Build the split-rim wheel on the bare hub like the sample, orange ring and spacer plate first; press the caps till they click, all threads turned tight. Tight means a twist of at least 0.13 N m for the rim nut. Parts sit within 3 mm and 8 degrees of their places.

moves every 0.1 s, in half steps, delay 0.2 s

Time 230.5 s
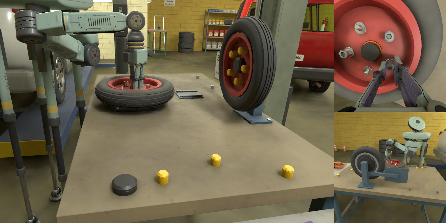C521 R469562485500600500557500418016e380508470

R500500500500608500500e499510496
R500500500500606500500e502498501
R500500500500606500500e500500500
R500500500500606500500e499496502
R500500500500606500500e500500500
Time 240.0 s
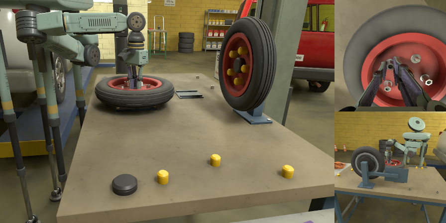C521 R469562485500600500419500559018e380509470

hold
hold
R500500500500500500475
hold
hold
hold
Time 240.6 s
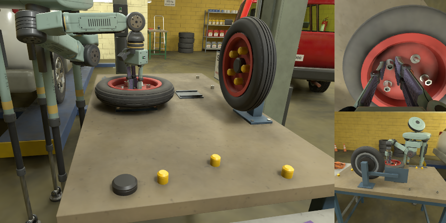C521 R469562485500600500419500559022e380509470

hold
hold
hold
hold
R498500501500508500500
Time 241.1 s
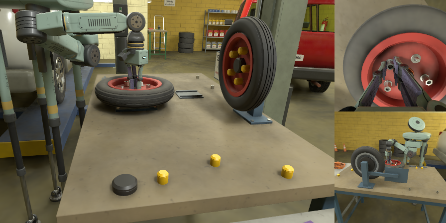C521 R469562485500600500419500559016e380509470

R498500501500520500500
R498500501501534502500
R498500501501544502500e501506496
R498500501500542500500e504520491
R498500501502528499500
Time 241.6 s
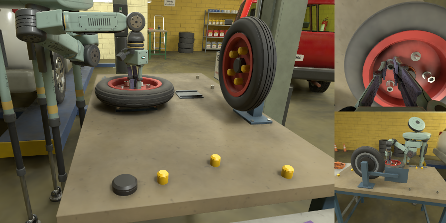C521 R469562484500600500427500569016e380507471

R499500502502514499500
hold
hold
R499500502501502502510
R499500502501502502509
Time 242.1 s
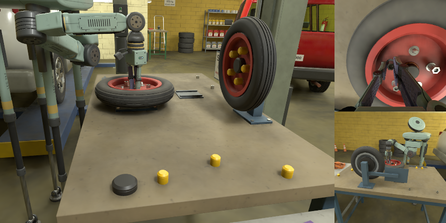C521 R469562484501600500443500582016e380509470

hold
hold
hold
hold
R502472501499486498505
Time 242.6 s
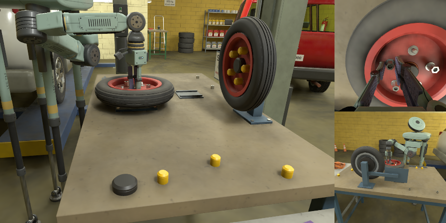C521 R469562485500600500444500583025e380509470

R505444505498470499500
R512430515496450499500
R521434525496436499500
R533444539496430499500e552498492
R545458550494428500500e566500492
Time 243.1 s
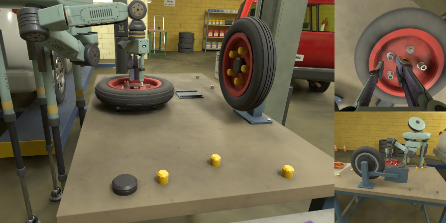C521 R471550487501600498423502564030e382506470

R551480557494428500500e575502494
R554496560494430502500e578504498
R555506564492428502500e582508498
R554512560492430500500
R554516562492426502500
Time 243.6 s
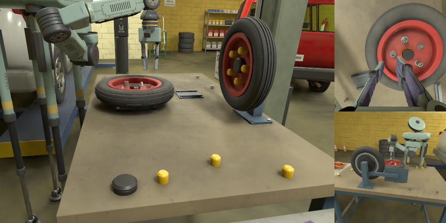C521 R484543501503600494400503502030e400506469

R552516561492430502500
R552516561492430502500
R554516560493430504500
R554516562491430505500
R552516561491430505500
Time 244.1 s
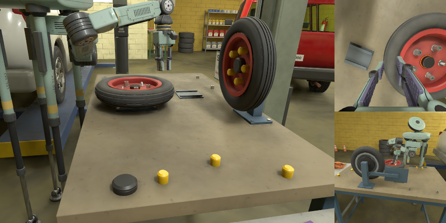C521 R498547518506599489422498437030e422509472

R552516561491430505500
R554516560491430505500
R554516560489430507500e571516541
R552516563489428507500
R552516563489428507500
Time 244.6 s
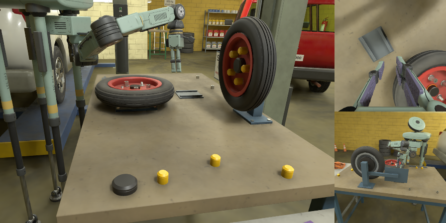C521 R513552535509599485478487403030e443511480

R554516562488428508500
R554516560488430509500
R554516562488430509500
R554516562488428509500
R552516561486430510500
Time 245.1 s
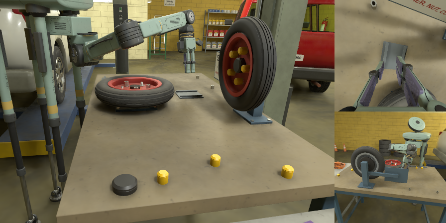C521 R528556552511598481544478413030e462514495

R552516561486432510500
R554516562487430512500
R555516558487430512500
R557516557485430512500
R557518557485432512500
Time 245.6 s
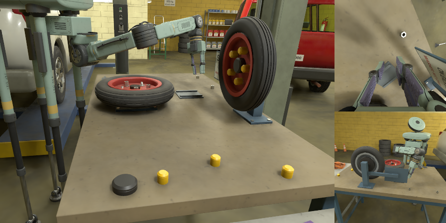C521 R542561569514596477590478462030e475516513

R560522552485430514500
R560526523485430514500
R556526493485434514500
R540526473487442512500
R522524467488454509500
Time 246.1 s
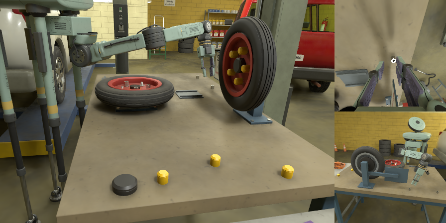C521 R558567580516595473596491527030e483519534

R510516477493474506500
hold
R499502498
hold
hold
